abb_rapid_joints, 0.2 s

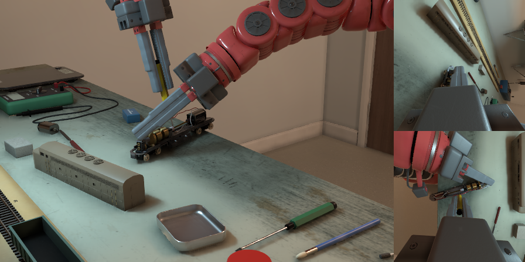R joints 65 31 -34 -7 18 -23 -91, 581 -240 952, -10 22 -97, 99 -3 -10, 10. L joints -29 9 -9 15 -48 -13 110, 653 -186 899, 79 -22 -57, 44 -45 78, 0. Torso joints 831. Camera 991 447 1140, -54 -78 -32, -82 58 -3
T_ROB_R: MoveAbsJ [64.8,31.4,-34.4,-6.7,17.8,-23.4,-90.9], vmax, fine, tool0;
T_ROB_R: g_MoveTo 9.9;
T_ROB_L: MoveAbsJ [-28.8,8.9,-9.3,14.7,-47.6,-12.6,110.4], vmax, fine, tool0;
T_ROB_L: g_MoveTo 0.0;
Set_torso [830.8];

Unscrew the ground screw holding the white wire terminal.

T_ROB_R: MoveAbsJ [63.5,31.5,-33.7,-7.0,18.4,-23.2,-96.6], vmax, fine, tool0;
T_ROB_R: g_MoveTo 0.5;
T_ROB_L: MoveAbsJ [-28.7,9.0,-9.3,14.6,-47.4,-12.6,110.4], vmax, fine, tool0;
